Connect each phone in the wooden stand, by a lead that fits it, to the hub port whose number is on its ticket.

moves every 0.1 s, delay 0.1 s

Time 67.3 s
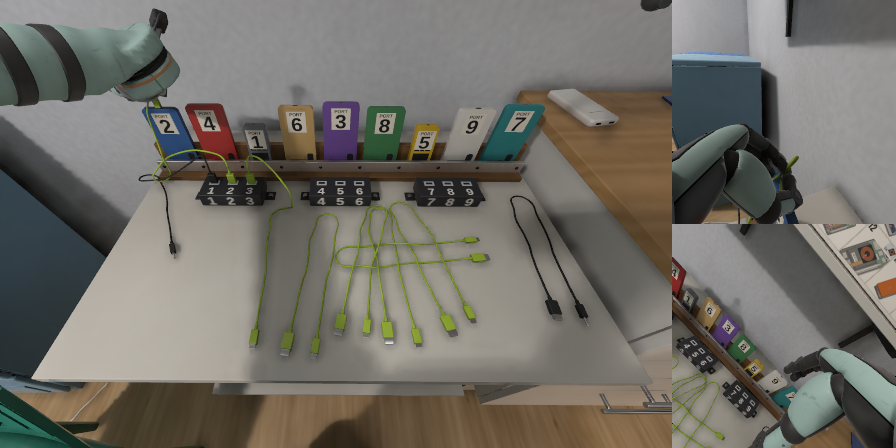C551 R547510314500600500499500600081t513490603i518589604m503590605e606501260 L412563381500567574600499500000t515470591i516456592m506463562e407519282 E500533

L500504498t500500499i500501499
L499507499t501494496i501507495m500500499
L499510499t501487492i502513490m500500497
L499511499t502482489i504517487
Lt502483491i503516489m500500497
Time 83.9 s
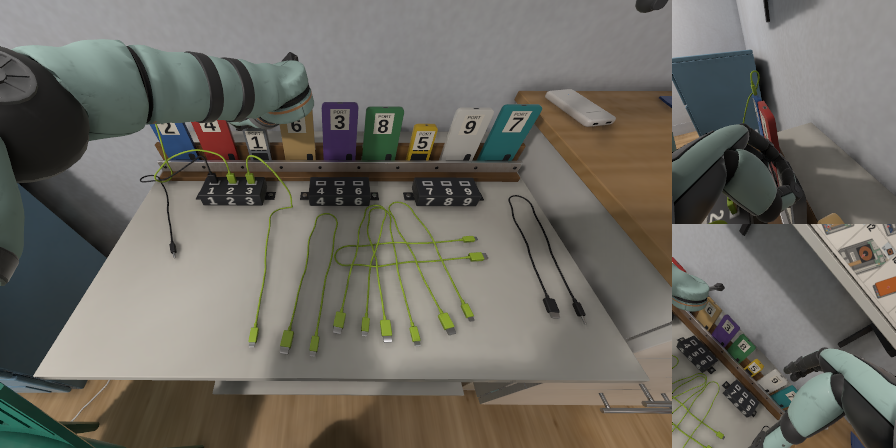C551 R547510314500600500499500600081t513490603i518589604m503590605e605501262 L456579381499578563600502500000t517466589i517458590m506462553e440526295 E500533

hold
hold
L498511502
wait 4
L498501501t500486492i503512492
L498502502t499494496i501503497m500501504
Lt498505501i499492501m500501508
Lt497509502i498488502m500500507
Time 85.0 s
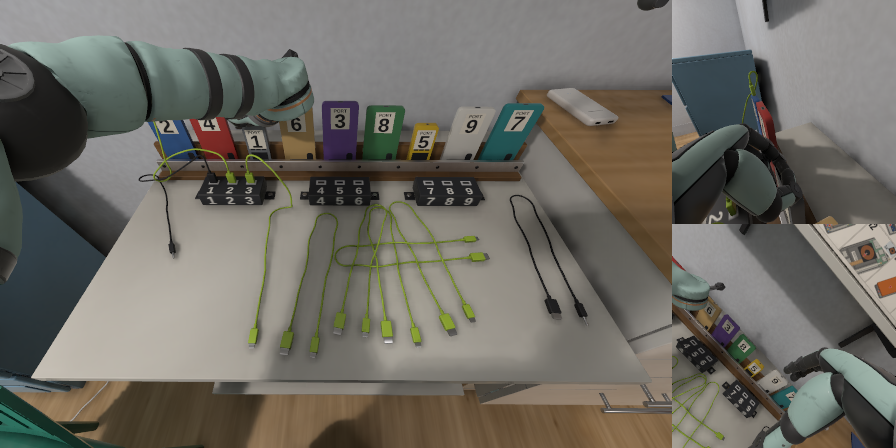C551 R547510314500600500499500600081t513490603i518589604m503590605e605501261 L456579380499578562600502500000t517466589i517458589m506463555e441525293 E500533

Lt497510503i498490503m500500505
Lt497510503i498491503
Lt497509502i498493502
L499503499t496508502i498494502
L499502499
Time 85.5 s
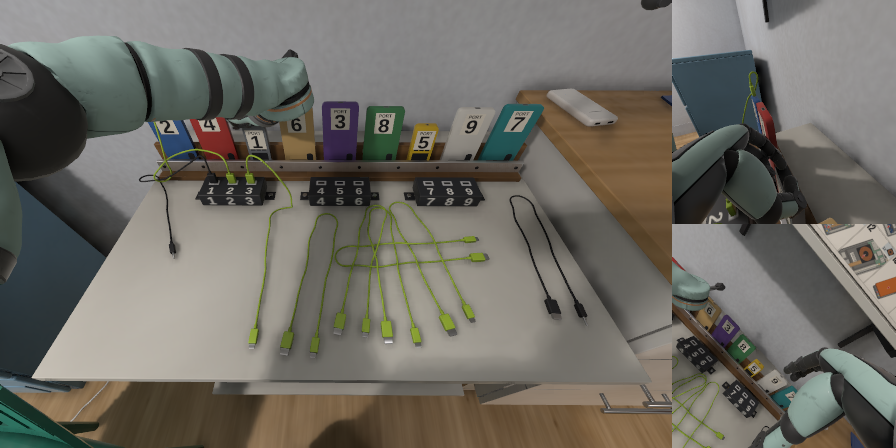C551 R547510314500600500499500600081t513490603i518589604m503590605e605501260 L456578380499578563600502500006t516474590i515448591m506464562e441525294 E500533

L499496499504500499500t498503501i500499501
L499488499508500499500t499498499i501504499m500500499
L499481499510500499500t501491497i502510496m500500497
L499481498510500498500t501488495i502511494
L500488498507500499500t500501501i499497501m500500502
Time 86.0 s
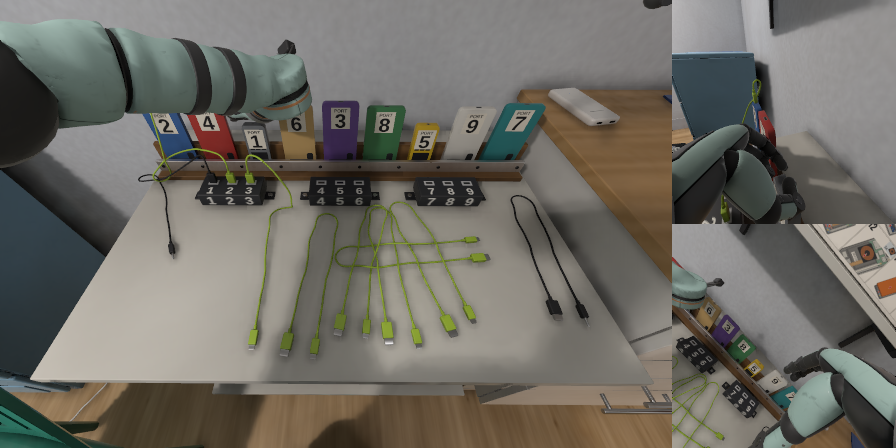C551 R547510313500600500499500600081t513490603i518589604m503590605e605501260 L456573380500570571600500500001t515471589i516452589m506464560e438521292 E500533

L499496499m500500502
L499499500
Lm500500501
Li500499501
hold
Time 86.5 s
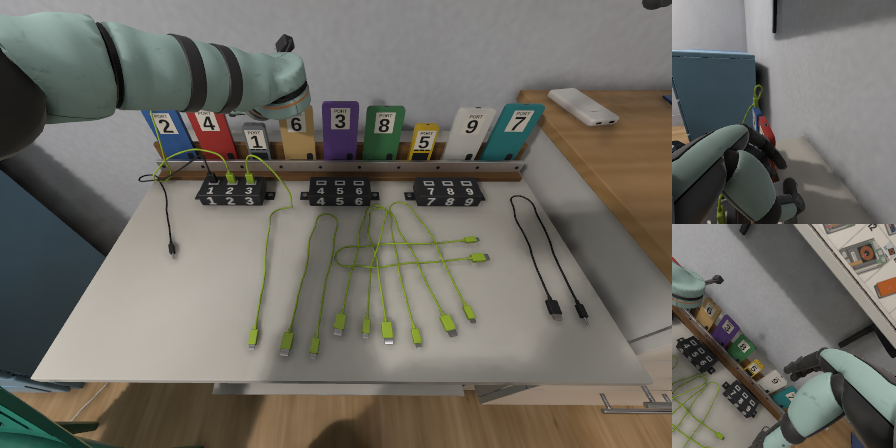C551 R547510313500600500499500600081t513490603i518589604m503590605e605501260 L456571381500567574600500500006t514474590i515447591m506464562e438520291 E500533

L499498498t500495500i500504500
L499496498i500505500
L499496498i500505500
Lt500498500i500505500
L500498499t500498500i501505500
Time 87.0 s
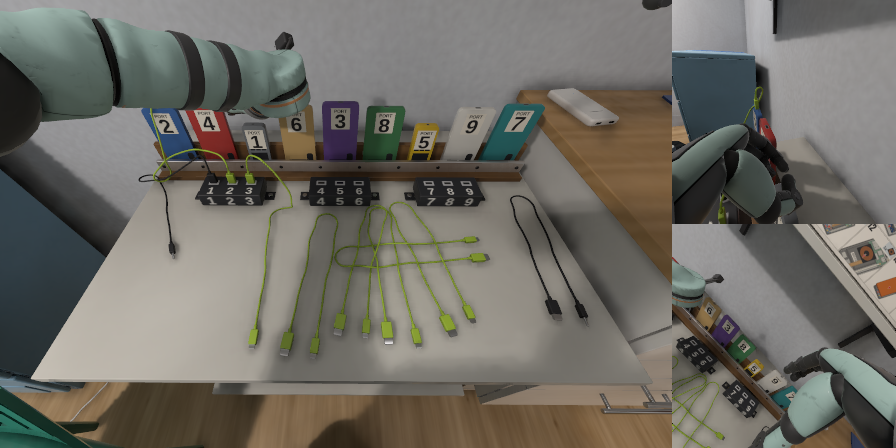C551 R547510313500600500499500600081t513490603i518589604m503590605e606501260 L456570380500567574600500500000t515470590i515452592m506464562e437519291 E500533

Li501505500
Lt500497500
Lt500496500
hold
L499501499t500501500i500501499
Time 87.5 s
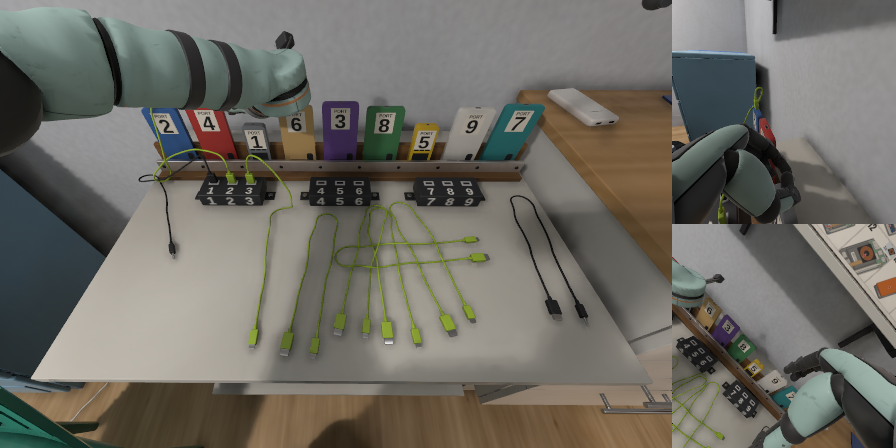C551 R547510313500600500499500600081t513490603i518589604m503590605e606501260 L456570380500567574600500500000t514466591i516457592m506464562e438519291 E500533

L498505499t500499499i500504498m500500499
L498507498m500500498
L499508498m500500497
L499508499t501498499
L499506499m500500498
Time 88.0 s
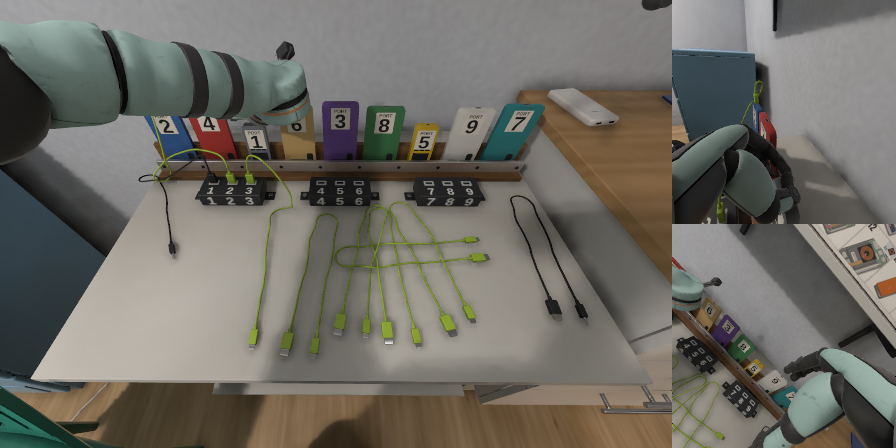C551 R547510313500600500499500600081t513490603i518589604m503590605e606501260 L456574380500567574600500500000t514467590i516458592m506464560e437521292 E500533

L499505498m500500498
L499505498
L499506499
L500506499
L500505498i500501499
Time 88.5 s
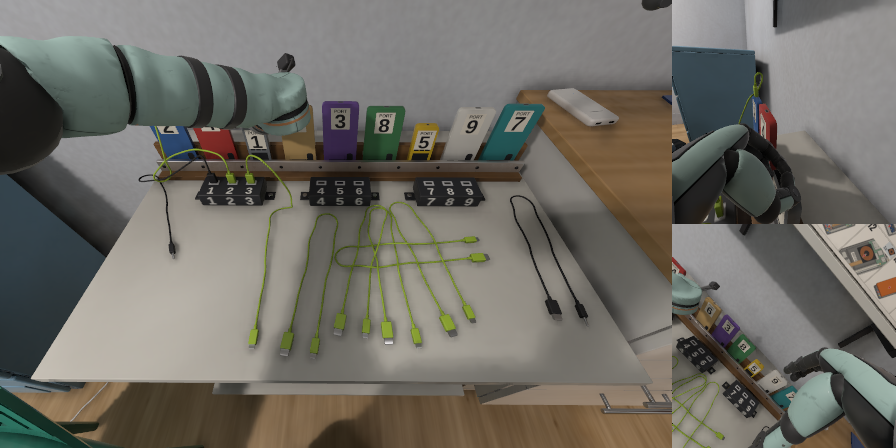C551 R547510313500600500499500600081t513490603i518589604m503590605e606501260 L456577380500567574600500500000t515467590i516458592m506464558e438523292 E500533

L499505498t500498499
L499506499t501492496i502507495
Lt501486492i503513491m500499499
Lt501483489i503515489m500500498
Lm500500497
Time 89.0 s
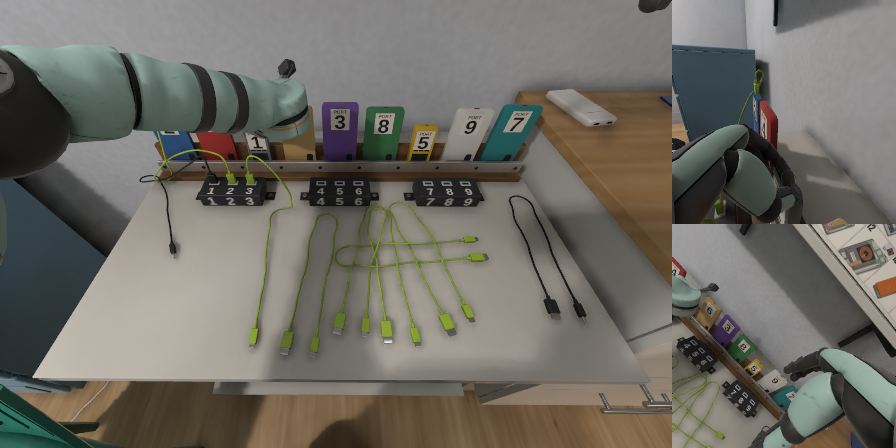C551 R547510314500600500499500600081t513490603i518589604m503590605e605501261 L456579381500567574600500500000t516467590i516459590m506463557e438525294 E500533

hold
Lm500500498
L500506500m500499498
L500507500
L500508500
hold
